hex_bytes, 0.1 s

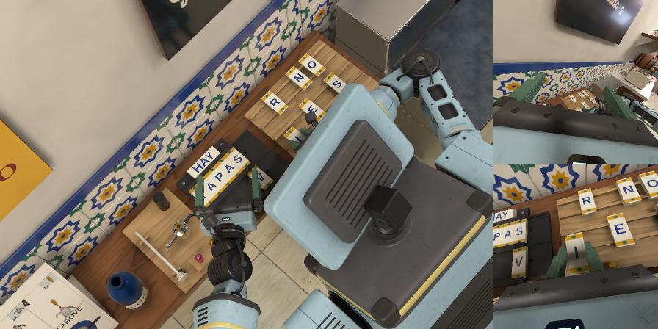R -76 1831 776, -51 71 49, 69 0 72, 34. L -216 1482 541, -5 12 99, 99 -10 6, 110. Base. Camera 1887, -11 93 36, 99 12 0

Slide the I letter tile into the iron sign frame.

7EA7297EC800800800C88800800800800800800000800800800
